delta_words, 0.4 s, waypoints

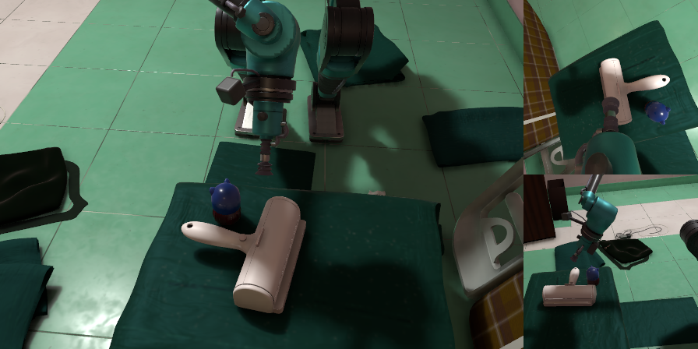R 6 452 464, -6 80 -60, -95 13 27, 40. Camera 844, 0 70 72, 100 -1 0

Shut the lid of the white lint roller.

done
